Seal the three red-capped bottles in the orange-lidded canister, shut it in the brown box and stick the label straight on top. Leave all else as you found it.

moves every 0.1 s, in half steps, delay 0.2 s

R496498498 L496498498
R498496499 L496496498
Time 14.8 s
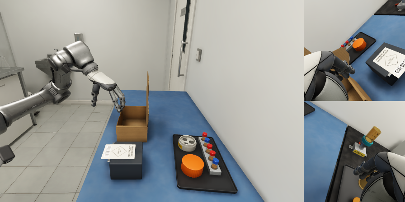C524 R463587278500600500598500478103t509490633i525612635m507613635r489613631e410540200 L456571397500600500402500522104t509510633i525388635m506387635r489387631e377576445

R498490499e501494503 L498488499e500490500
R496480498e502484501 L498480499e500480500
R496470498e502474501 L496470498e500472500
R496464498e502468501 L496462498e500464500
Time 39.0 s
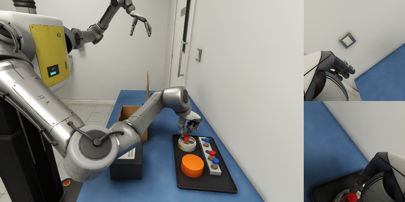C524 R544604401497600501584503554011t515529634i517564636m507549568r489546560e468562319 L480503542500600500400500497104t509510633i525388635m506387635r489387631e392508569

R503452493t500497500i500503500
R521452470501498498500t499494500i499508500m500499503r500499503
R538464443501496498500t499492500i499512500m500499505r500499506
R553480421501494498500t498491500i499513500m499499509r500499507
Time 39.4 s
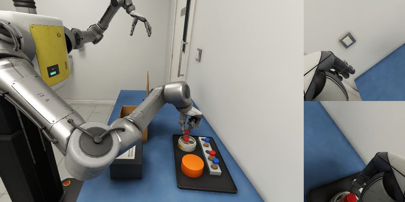C524 R546596399497600501584502554015t515527634i517568636m507548568r489546560e469559317 L480503543500600500400500497104t509510633i525388635m506387635r489387631e392508569

R560492411501494498500t499490500i500512500r500499506
R561500409499496497500t498489500i500511500m500500506r500499505
R556504420499496497500t498489500i500511500m500500503r500499504e508468484
R538516443499496497500t499493500m500500503
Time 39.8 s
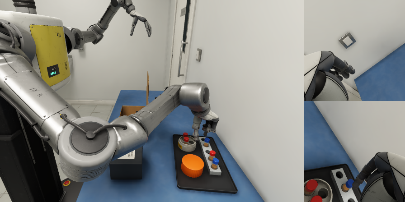C524 R559594381498600500582501558034t513515634i516584636m507547577r489544569e470552311 L480503542500600500400500497104t509510633i525388635m506387635r489387631e392508569

R521526466t500498500
R507522486501500498500
Rt500502500
R497500496
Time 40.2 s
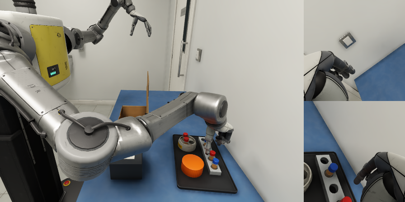C524 R565599373499600501580500559044t512509634i516591636m507547580r489544571e471550310 L480503542500600500400500497104t509510633i525388635m506387635r489387631e392508569

hold
R497500496t500498500
R499512497498500499500t500501500i500496500
R499522497t501505500i500493500
R498526499498498499500t501508500i500490500
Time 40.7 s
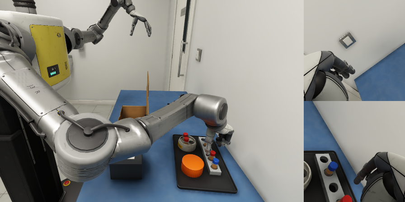C524 R565599373500600500581500559043t512509634i516591636m507547580r489544571e470550310 L480503542500600500400500497104t509510633i525388635m506387635r489387631e392508569

R498520499t501508500i500489500
R498510499t501507500i500489500
Rt501507500i500489500
Rt501508500i500489500
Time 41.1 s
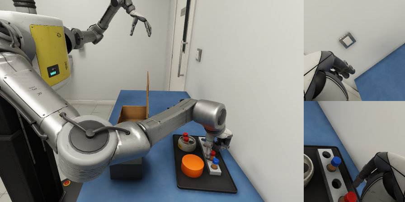C524 R565604373500600499580501560030t513517635i516580636m507547580r489544571e470552311 L480503542500600500400500497104t509510633i525388635m506387635r489387631e392508569

R496498498t502509500i501489500
Rt502510500
R499494497t502511500i501493500
R499474497t502511500
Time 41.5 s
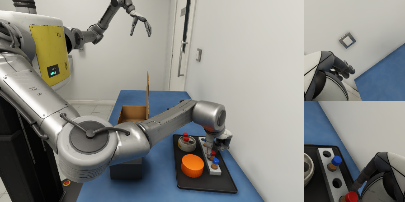C524 R565605373500600499580501560013t515527635i517566636m507547580r489544571e470552311 L480503542500600500400500497104t509510633i525388635m506387635r489387631e392508569

R498452499t500502499i501493498
R496442498t500506497i502486495m500500497r500500498
R496442500t501510496i503482493r500500497
R490450511500490500500t501515495i502486494m500500496r500500497
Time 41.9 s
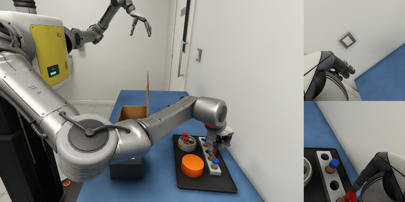C524 R565598373500600499580500560008t515531635i517564637m507547580r489544571e471549310 L480503542500600500400500497104t509510633i525388635m506387635r489387631e392508569

R483462525502478501500t501517495i502486495m500500497r500500497
R477478535502468501500t502518495m500500497r500500497
R471490542500464500500t501516496m500500497r500500497
R469498543500462500500t501516496i503484495m500500497r500500497
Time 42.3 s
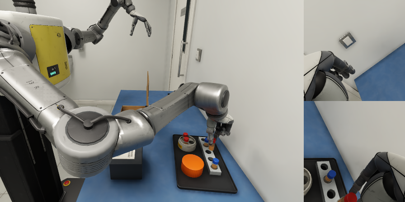C524 R563589377500600500573500568008t515530634i517562635m507547576r489544567e473545309 L480503542500600500400500497104t509510633i525388635m506387635r489387631e392508569

R469500543500462500500t501515496m500500497r500501497
R470498545502462501500t501515496m500500497r500501497
R470498545502462501500t501515496i502484494m500500497r500501497
R471498542500464500500t501515496m500500497r500501498
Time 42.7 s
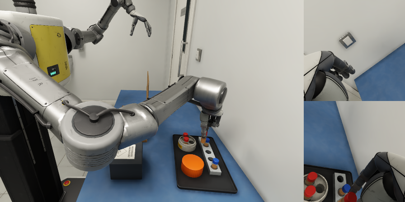C524 R556589386501600499551500586008t515531634i518562636m507548572r489544563e475544312 L480503542500600500400500497104t509510633i525388635m506387635r489387631e392508569

R474502536500466500500t501515496m500501497
R481512526502476501500t501515496r500501499
R486524515502486501500t501515496
R491520505t501515496
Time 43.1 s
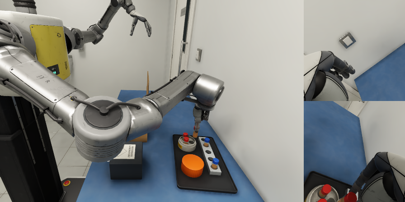C524 R551589395501600500527500596008t515531634i517562636m507548568r489546561e477543317 L480503543500600500400500497104t509510633i525388635m506387635r489387631e392508569

R496506500500498500500t501515496
Rt501515496
Rt501515496
R499500497t501515496
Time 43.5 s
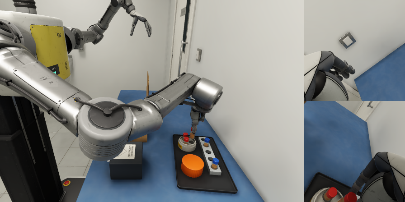C524 R550593397501600500523500597008t515531634i517562636m507549568r489546560e477545318 L480503542500600500400500497104t509510633i525388635m506387635r489387631e392508569

R502510496498500504500t501515496
R502520496496500505500t501515496
R501524498t501515496
R498524499t501515496
R497524496t501515496
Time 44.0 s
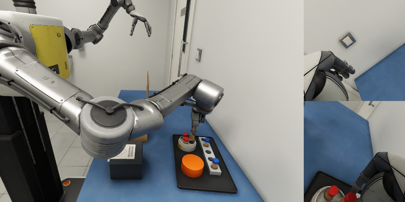C524 R550596397498600498523502597008t515531634i517562636m507549568r489546560e478545320 L480503542500600500400500497104t509510633i525388635m506387635r489387631e392508569

R497522496t501515496
R496522498t501515496
R498522499t501515496
R499512497t501515496
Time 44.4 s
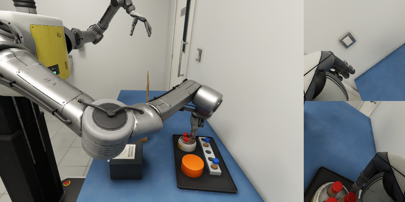C524 R550601397498600498523502597008t515531634i517562636m507549568r489546560e477548321 L480503542500600500400500497104t509510633i525388635m506387635r489387631e392508569

Rt501515496
R496498498t501515496
R496498498t501515496
Rt501511497i502488496
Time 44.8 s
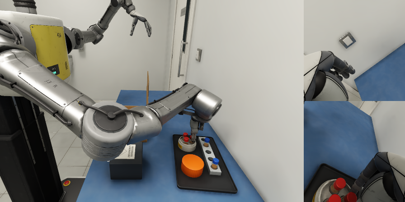C524 R551604397499600498523502597008t515531634i517562636m507549568r489546560e477549322 L480503542500600500400500497104t509510633i525388635m506387635r489387631e392508569

R498498499500498500500t500504499i500496499
R498498499500496500500t500499500i500501500
hold
R497494496500498500500i500501500
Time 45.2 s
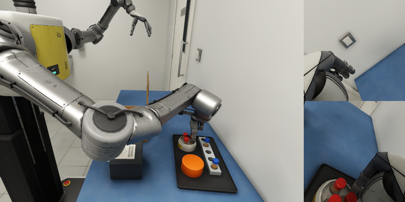C524 R550604397498600498522502598009t515530634i517562636m507549568r489546560e477549322 L480503542500600500400500497104t509510633i525388635m506387635r489387631e392508569

R497474496t500499500
R496454494500498500500t500497500i500503500
R492452474500488500500t499494500i499508499m500499503r500499503
R487464452502476501500t499492500i499513499m500498505r500498506
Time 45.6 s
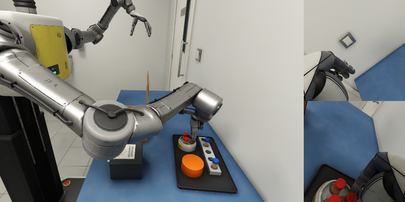C524 R550600397499600498521502598012t515528634i517564636m507549568r489546560e478547321 L480503542500600500400500497104t509510633i525388635m506387635r489387631e392508569

R484482432503466499500t498491500i499514500m500499508r500497507e498476472
R480498422502462501500t499490500i500512500r500498507
R479504419502460501500t498490500i500511500m500501504r500500505
R481506420502460501500t499494500m500500504
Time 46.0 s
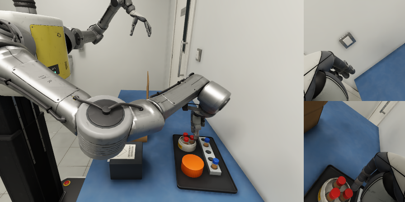C524 R548595386500600498502502600027t513519634i516578636m507547574r489543567e477542314 L480503542500600500400500497104t509510633i525388635m506387635r489387631e392508569

R481504424502462501500i500504500m500500504r500500502
R483504430500464500500t500501500
R485504444500472500500t500502500
R489502459499480502500t501503500
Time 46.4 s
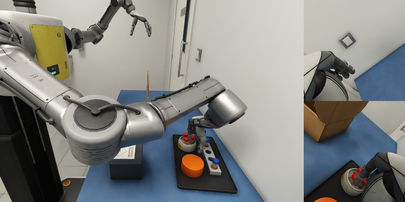C524 R544596370500600500474500596039t512512634i516587636m507547580r489543571e475540310 L480503542500600500400500497104t509510633i525388635m506387635r489387631e392508569

R493502477499488502500
R495500491
hold
hold
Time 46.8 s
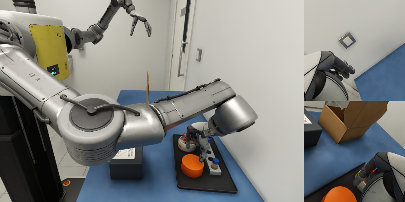C524 R543597363500600500461500592036t513514634i516587636m507547580r489543571e475540310 L480503542500600500400500497104t509510633i525388635m506387635r489387631e392508569

hold
Rt500498500i501504500m500500504
Rt498490501i503512501m499504523
Rt497482500i505519501m498528546
Rt497479499i506517500m499554548
Rt498485498i506512498m500558530
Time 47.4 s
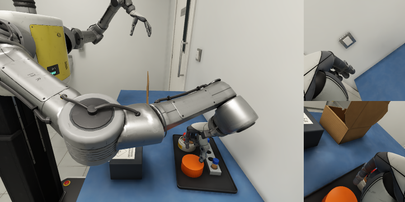C524 R542597363500600500461500592047t512508635i518596637m507548595r489543571e475540310 L480503542500600500400500497104t509510633i525388635m506387635r489387631e392508569

Ri504506498m502535508
Rm502517500
hold
R499500497t500502500i501496500m500499500
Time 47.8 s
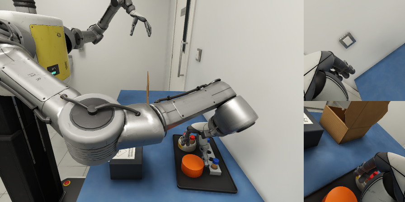C524 R542597363500600500461500592102t509490633i525611635m506607635r489543571e475540310 L480503542500600500400500497104t509510633i525388635m506387635r489387631e392508569

R499514497t500503501i500497501m500499500
R501530498t500507502i500495501m500496500r500500499
R500538500t500502500i500499500m500499500r500501500
R500538500t500504500i500498500m500498500
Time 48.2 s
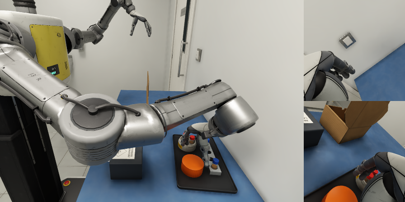C524 R543599363500600500461500592101t509492634i525609635m507609635r489543571e475541311 L480503542500600500400500497104t509510633i525388635m506387635r489387631e392508569

R501536498501502498500t500507501i500496501m500496500r500500498
R499530497t500499499i500501500m500499500r500499500
R498516499m500501500
hold
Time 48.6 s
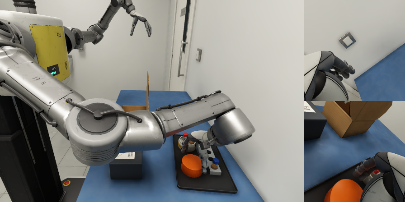C524 R543607363500600500462500593090t510499635i525605636m507606635r489544570e475545313 L480503543500600500400500497104t509510633i525388635m506387635r489387631e392508569

Rt500498500i500501500
hold
R497498496t501503500i500498500m500498500r500501500
R497502496500498500500t501507500i500495500m500495500
R496506498t502510500i500492500m500491500
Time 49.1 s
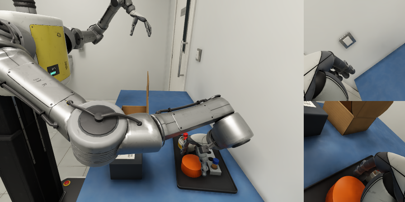C524 R544609363500600500462500593097t509494634i525608636m507608635r489543571e475545314 L480503542500600500400500497104t509510633i525388635m506387635r489387631e392508569

Rt502510500i500490500m500490500
R496500498t502510500i500490500m500489500
Rt502511500i500489500m500489500
R497494496t500505500i500499500m500499500
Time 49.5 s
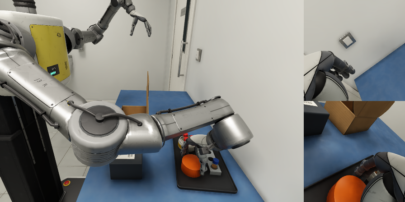C524 R543610363500600500461500592076t511505634i525598636m507598635r489544571e475545314 L480503542500600500400500497104t509510633i525388635m506387635r489387631e392508569

R499472497t501515500i499497500m500496499r500500498
R498448499t501525499i499493500m500492499r500500497e507472490
R496434498t501525498i499489500m500489498r500500497
R496436503502498501500t501525498i499487500m500487499r500500497
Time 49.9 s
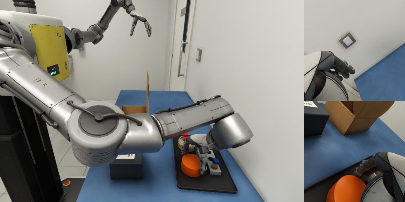C524 R544606363500600500461500592074t511507634i526597635m507597635r489544570e475543312 L480503542500600500400500497104t509510633i525388635m506387635r489387631e392508569

R499444521502486501500t501524498r500500497
R501456545500474500500t501524498r500500497
R502478565500466500500t501524497r500500497
R502494574500462500500t501525497r500501497
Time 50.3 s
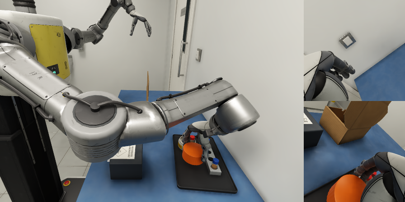C524 R543593366500600500455500589072t512508634i526597635m507596635r489544566e479537315 L480502542500600500400500497104t509510633i525388635m506387635r489387631e392508569

R501500576500460500500t501524497r500501497
R500498573500460500500t501524498
R500498569500462500500t501524498m500487498r500501498
R500498564498464499500t501524498
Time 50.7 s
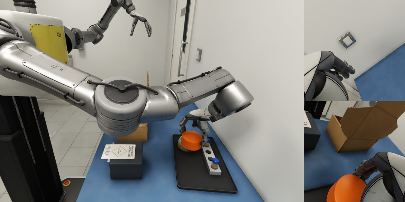C524 R545592382500600501432499573072t512508634i526597635m507596635r489545562e486535334 L480503543500600500400500497104t509510633i525388635m506387635r489387631e392508569

R500498551498472499500t501524498r500501499
R498498537500480500500t501525498
R497498516500490500500t501525498
R495498502t501525498
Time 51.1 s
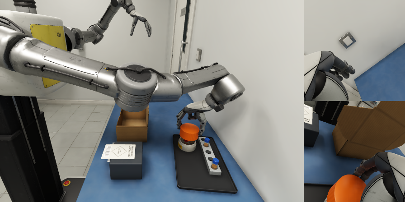C524 R545592395499600500416499555072t512508634i526597635m507596635r489546561e490531353 L480503543500600500400500497104t509510633i525388635m506387635r489387631e392508569

Rt501525498
Rt501525498
R496498498t501525498
Rt501525498
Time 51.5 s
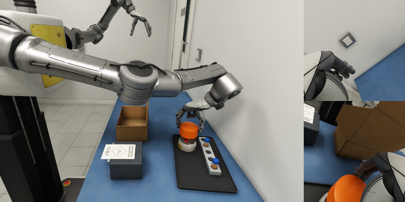C524 R545592396499600500415499552072t512508634i526597635m507596635r489546561e490530354 L480503542500600500400500497104t509510633i525388635m506387635r489387631e392508569

R496504498t501525498
R498518495499500497500t501525498
R498526495t501525498
R496528498t501525497
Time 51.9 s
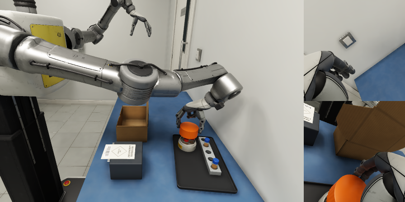C524 R545593396500600500415500552072t512508634i526597635m507596635r489546561e490531355 L480503543500600500400500497104t509510633i525388635m506387635r489387631e392508569

R496526498t501525497
R495524497t501525498
R495522497t501525498
R495520497t501525498
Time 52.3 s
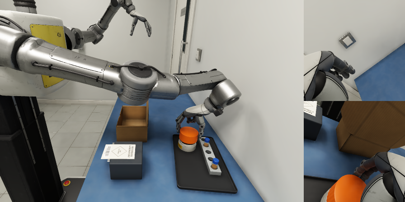C524 R546600396500600500415500552072t512508634i526597635m507596635r489546561e489533360 L480503542500600500400500497104t509510633i525388635m506387635r489387631e392508569

R494514499t501525498
Rt501525498
Rt501525498
Rt501525498m500488499
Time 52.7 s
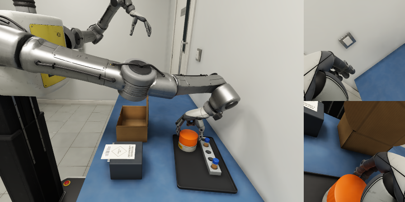C524 R546603396501600500415501552072t512507634i526596635m507596635r489546561e489531366 L480502542500600500400500497104t509510633i525388635m506387635r489387631e392508569

Rt501525498
R495510497500514500500t502532496i498484500m500485499
R495510497501538498500t502533495i498483500m500484498e496536403
R495510497501554498500t502534495e489542384
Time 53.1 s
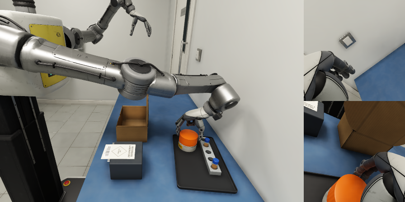C524 R546603396501600499415501553072t512507634i526596635m507596635r489546561e489533362 L480503542500600500400500497104t509510633i525388635m506387635r489387631e392508569

R493510497502562501500t502534495e480540393
R495510497502580501500t502534495
R496510498500600500500t502534495
R495510497501610498500t502534495i498484500m499484498e440564389
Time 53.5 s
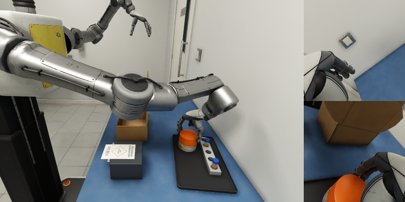C524 R546603396501600499443501582072t512507634i526596635m507596635r489546561e485541337 L480503542500600500400500497104t509510633i525388635m506387635r489387631e392508569

R495512497503610499500t502534495e437564410
R496510498503610499500t502534495e441556432
R496510500501610498500t502534495e446562461
R496510500501610498500t502534495
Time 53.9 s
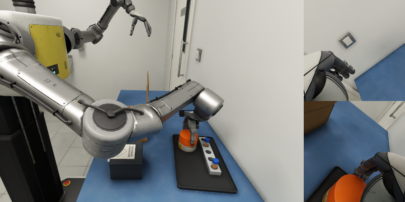C524 R546603396500600498519502598072t512508634i526596635m507595634r489546561e473552317 L480503542500600500400500497104t509510633i525388635m506387635r489387631e392508569

R496510500501606498500t502534495
R497508501501570498500t502534495
R497508501501528498500t502534495
Rt502535495
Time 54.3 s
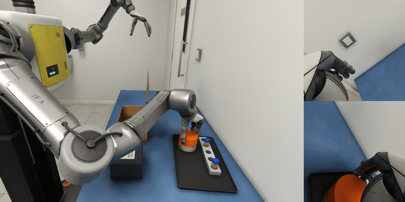C524 R546603396500600499582501558072t511507634i526596635m507595635r489546561e465565318 L480503542500600500400500497104t509510633i525388635m506387635r489387631e392508569

R496508498t502535495
Rt502528497i499488500m500488499
R496506498t500511500i499496500m500495500
R496504498500498500500t500499500i500501500m500500501
R496502498502496501500m500501500
